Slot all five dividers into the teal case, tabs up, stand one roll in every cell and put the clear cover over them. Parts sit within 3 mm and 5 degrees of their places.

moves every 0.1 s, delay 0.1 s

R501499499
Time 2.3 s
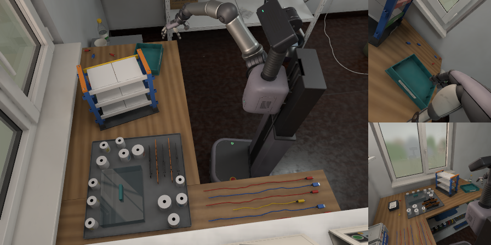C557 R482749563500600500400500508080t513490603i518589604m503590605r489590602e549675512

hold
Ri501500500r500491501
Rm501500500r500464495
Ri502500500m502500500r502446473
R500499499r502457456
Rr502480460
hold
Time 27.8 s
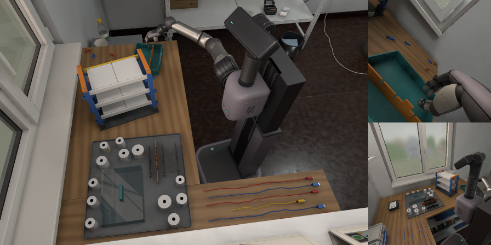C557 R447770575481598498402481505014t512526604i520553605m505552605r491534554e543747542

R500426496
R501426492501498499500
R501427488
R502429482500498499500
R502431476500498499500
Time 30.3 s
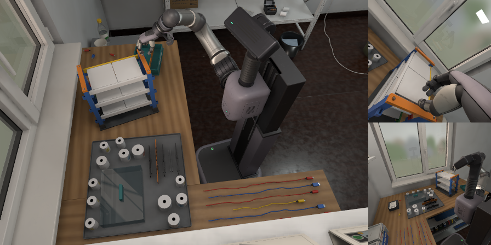C557 R457698471486599498401486494014t512526604i520553605m506552605r491534555e516699530

R507503427e478471459
R507505427500498500500e480471456
R508508427500499499500e481473452
R508511428500499499500e482476449
R508516429e483481448
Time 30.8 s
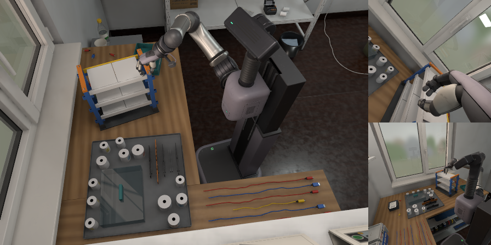C557 R460700441486599498401486492014t512526604i520553605m506552605r491534555e507686512

R507520430e485486447
R507528433500499500500e485492447
R506535437
R506544444500499499500
R505551451
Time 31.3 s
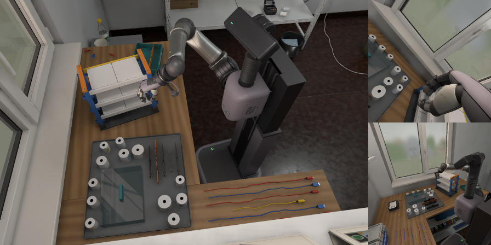C557 R463709412487599499401487491014t512526604i520553605m506552605r491534555e500680490

R505558459e485514464
R504563467500499500500e484519469
R503567476500498500500e484522475
R503569483e485523480
R502571489500499499500e485525483
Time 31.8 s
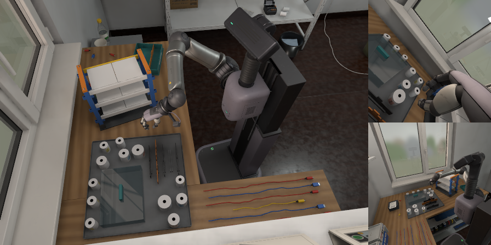C557 R464734395488599499401488490014t512526604i520553605m506552605r491534555e494685474

R502571493e485527484
R502571496500499499500e486529485
R501569498e487530486
R501561499e490527486
R501550500e492524489
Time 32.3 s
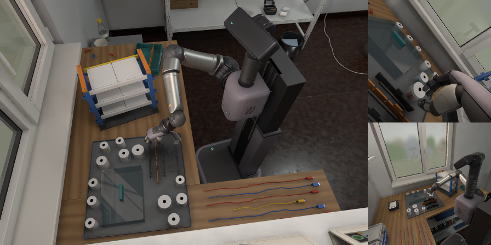C557 R465764392489599499401489489014t512526604i520553605m506552605r491534555e488697467

R501535500
R501523500
R501512500
hold
hold
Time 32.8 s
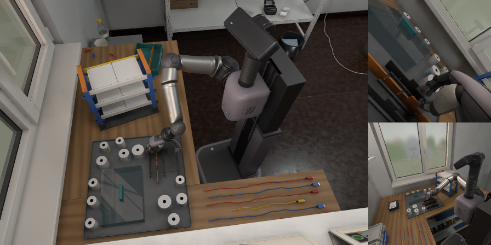C557 R465779392490599499401489489014t512526604i520553605m506552605r491534555e486704463

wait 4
R501499500
hold
hold
R501504500
R501509500
R501515500
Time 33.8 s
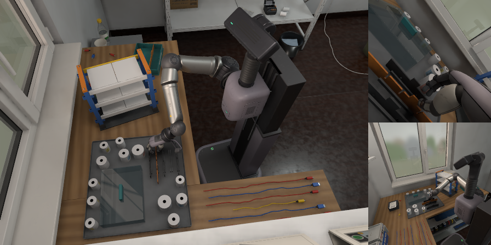C557 R465780392489599499401489489014t512526604i520553605m506552605r491534555e486704463

R500518500
R500515500
R500510500500501500500
R501505500
R501502500
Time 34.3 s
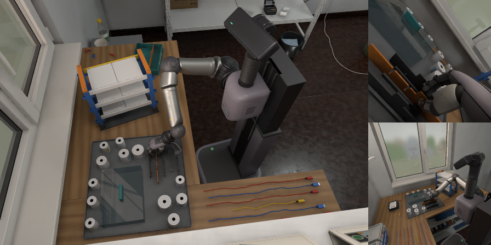C557 R465786392490599499401489489014t512526604i520553605m506552605r491534555e485707462

hold
hold
R501500499t500503500i500497500m500496500
R501501499t500504500i500496500m500495500
Ri500496500
Rt500504500i500495500m500495500
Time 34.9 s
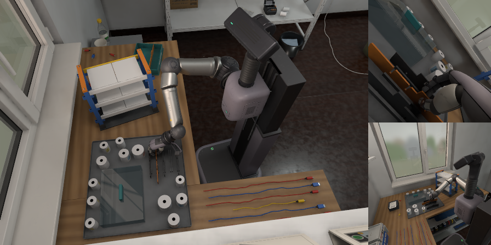C557 R465786392490599499401489489008t512528604i520550605m506549605r491534555e485708461

Rt500503500i500495500m500495500
Rt500504500i500495500m500495500
Rt500504500i500495500
Rt502513495i499494497m499494496r500500499
Rt504526487i497488494m498488492r500500498
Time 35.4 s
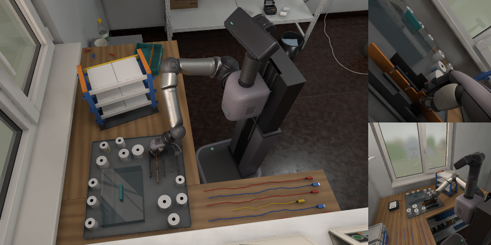C557 R465786392489599499401489489000t512531605i520544606m506544606r491534555e485708461

R500498500t506535477i495484490m498483488r500500497
R501489500
R501477500t505534478i495483490m497481488r500500498e501490508
R501460500t505533479r500500498
R500446500i495482491r500500498
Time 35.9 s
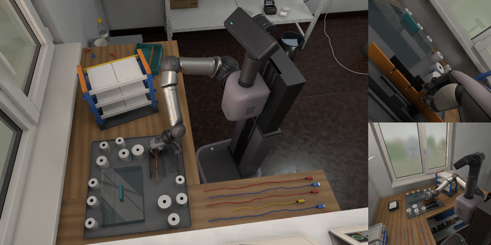C557 R465782392490599499401490489000t512535603i520544605m505544605r491534552e485707462

R500436501
R501431501t506533479r500500498e511469517
R501429503500501500500e512471518
R500429506e513473518
R499430509500501501500i496482490r500501498e514473519
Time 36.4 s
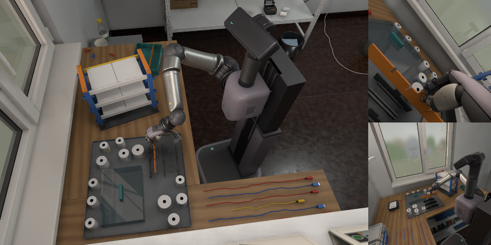C557 R464755393489599499401489490000t512534603i519544605m506543605r491534549e489694468

R499431513500501501500e514475521
R498432517e514478523
R497433522500502500500e515480525
R496435527r500501499e515482527
R496437531e515485528
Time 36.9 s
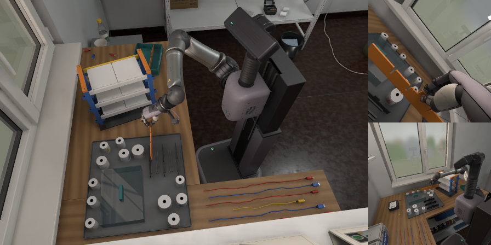C557 R463727400489599499401489492000t512534603i519544605m506543605r491535547e495684478

R495440536500501501500e515488530
R494442540e514491530
R493446544500501501500
R492449547500501500500
R492454551500502500500
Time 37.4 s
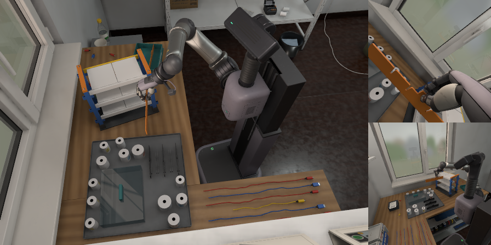C557 R460703416488599499401488493000t512534603i519544605m506543605r491536547e501679490

R491458554e513502532
R491462557e512505532
R490466560500501501500e511508532
R489470562500502501500e511509532
R489474563e511510530
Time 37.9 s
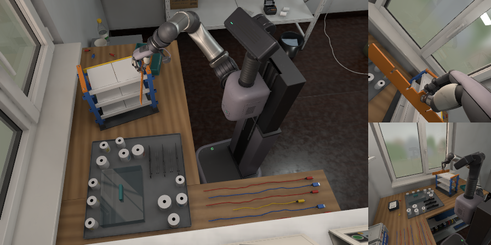C557 R456686440488599498401488495000t512534603i519544605m506543605r491536547e507680504

R489479564e511512529
R489483565e511514528
R489487567500502501500e511516527
R489490568e511516526
R489493568e510517524
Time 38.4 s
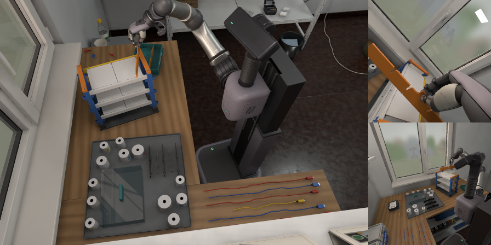C557 R451678468487599498401487497000t512534603i519544605m506543605r491536547e511685516

R488496567501501500500e509517521
R488499567501502500500
R488503567
R489506568500502501500
R489509568
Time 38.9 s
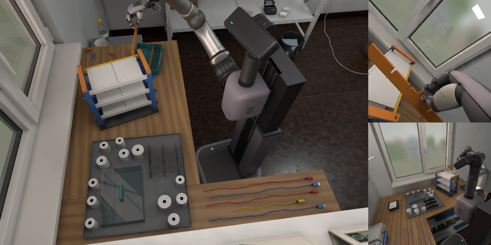C557 R445678496487599499401487499000t512534603i519544605m506543605r491536547e515692525

R489512567
R488516566
R488521564501502501500t505533480m498481487r500501500
R489525563
R490529561
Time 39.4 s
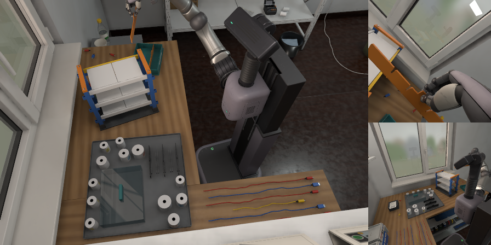C557 R440684525486599499401486501000t512534603i519544605m505543605r491536547e518699531

R490533559500501501500
R490538556500502500500
R491541554
R492545550
R492549547500501501500
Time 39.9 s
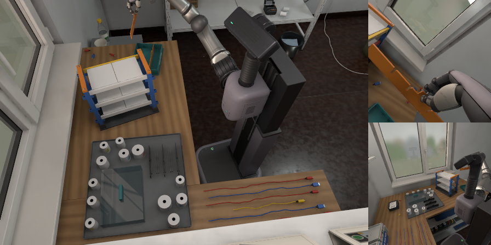C557 R436699550485599499401485503000t512534603i519543605m505543605r491537547e520706535

R493553543500501501500
R494556539500502501500
R494558534
R495561530
R496563526500501501500
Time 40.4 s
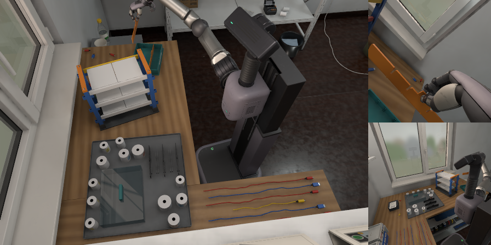C557 R432723567484599499401484504000t512534603i519543605m505543605r491537547e522715538

R497565522500502501500
R498567517
R499568512
R500568508
R500565504500501500500
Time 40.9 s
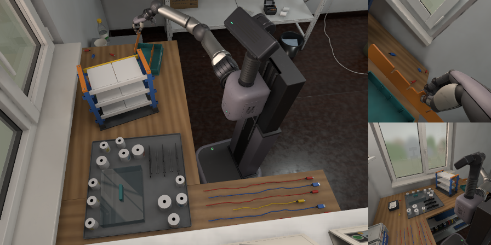C557 R431751575484599499401484506000t512534603i519543605m505543605r491537547e524723540

R501557502
R501547500
R501534499
R501522499
R501511499
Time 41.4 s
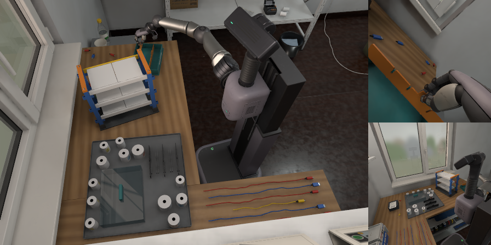C557 R431772576484599499402484507000t512534603i519543605m505543605r491537547e525727541

hold
hold
hold
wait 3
R501498497
hold
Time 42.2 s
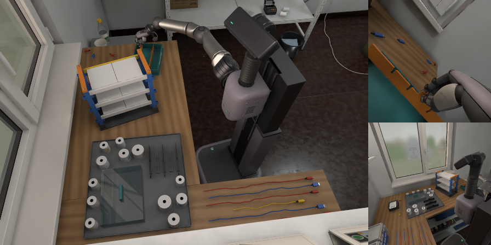C557 R431774576484599499402484507000t512534603i519543605m505543605r491537547e525727541

hold
R501499498
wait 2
R500500498500500501500
R500501497
R500503497
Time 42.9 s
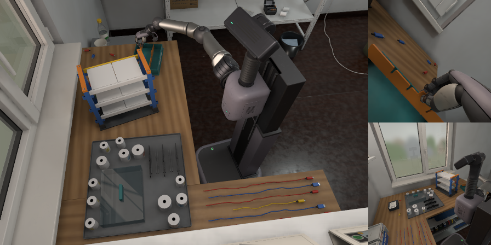C557 R431774576483599499402483507000t512534603i519543605m505543605r491537547e525727541

R500506498t504532480m498480486
R500508499
R501508499
R501505499
hold
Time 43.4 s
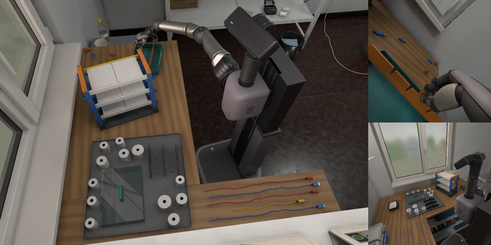C557 R430777576483599499402483507000t511534603i519543605m505543605r491537547e525727541

hold
hold
R501498498500501500500
hold
R501497498
R500497498500501500500
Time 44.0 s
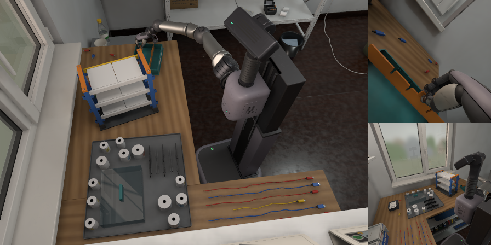C557 R430778576483599499402483507000t511534603i519543605m505543605r491537547e525728541

hold
R501499498
R501500498
hold
hold
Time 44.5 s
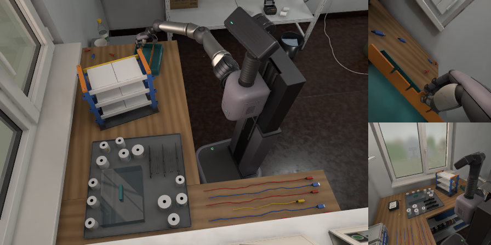C557 R430778575483599499402483508000t511534603i519543605m505543605r491537547e526728541

hold
hold
R501500499501501500500
R501501499
R501503499
R501505499
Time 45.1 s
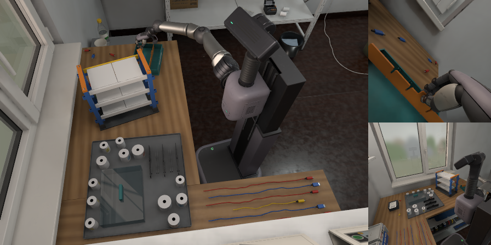C557 R430778576483599500402483509000t511534603i519543605m505543605r491537547e526728541

R501506499
R500507499
R500507498
R500506497
R500506497500499500500
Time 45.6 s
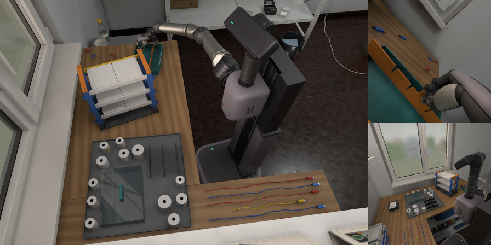C557 R431781576483599500402483509000t511534603i519543605m505543605r491537547e525728541

R500506497
R500506498
R501506498
R501507499t506532481i496484491
R501508499
